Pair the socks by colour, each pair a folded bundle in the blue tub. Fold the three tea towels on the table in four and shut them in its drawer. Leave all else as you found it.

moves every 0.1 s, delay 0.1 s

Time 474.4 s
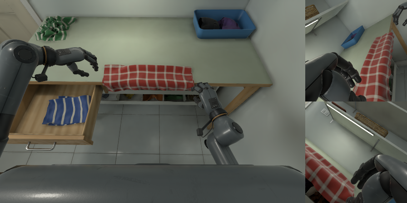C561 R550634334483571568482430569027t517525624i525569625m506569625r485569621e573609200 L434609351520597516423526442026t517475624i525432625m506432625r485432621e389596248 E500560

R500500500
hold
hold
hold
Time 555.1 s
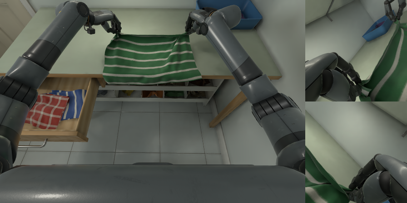C561 R547606411486593535465463586000t515538624i524554625m506553626r487547621e587589291 L454605412525593528437537432000t517454621i525440624m506454624r487451621e407577297 E500560

hold
hold
hold
hold
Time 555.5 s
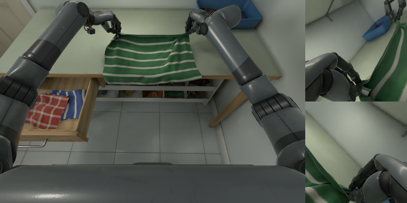C561 R547606411486593535465463586000t515538624i524554625m506553626r487547621e587589291 L454605412525593528437537432000t517454621i525440624m506454624r487451621e407577297 E500560

hold
hold
hold
L500500504
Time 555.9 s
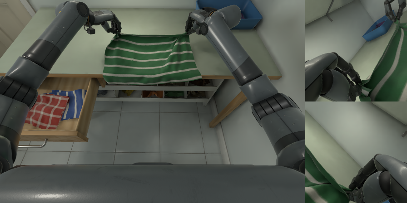C561 R547606411486593535465463586000t515538624i524554625m506553626r487547621e587589291 L454605412525593528437537432000t517454621i525440624m506454624r487451621e407577297 E500560

R500501500 L500500508
L501501513
R501502500 L501501515
L501500511
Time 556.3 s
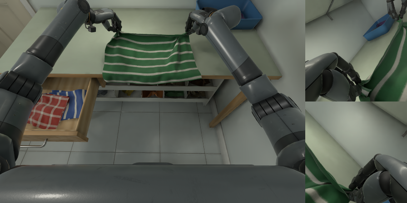C561 R547607411486593535465463586000t515538624i524554625m506553626r487547621e587589291 L455606418525593527437537432000t517454621i525440624m506454624r487451621e412574301 E500560

R501498498 L500497505
R501491494 L501491496
R501485490 L501486488
R501483486 L500484482
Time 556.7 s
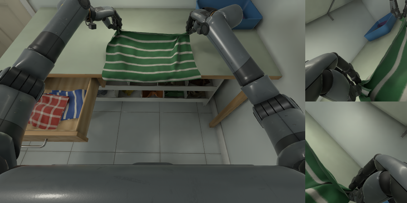C561 R547604409486593535465463586000t515538624i524554625m506553626r487547621e588589289 L455603416525593528437537432000t517454621i525440624m506454624r487451621e411574301 E500560

R501484484 L501483478
R501486484 L501486476
R502488483 L501488474e478501482
R502489482 L501490472e478501481
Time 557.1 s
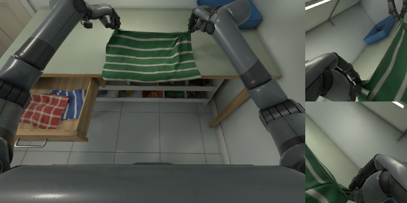C561 R548597402486593535465462586000t515538624i524554625m506553626r487547621e592590286 L455596406525593528437537432000t517454621i525440624m506454624r487451621e401576293 E500560

R501491480 L502491470e479501480
R501494480 L502494470
R502497480 L501497471
R502502479 L501502472
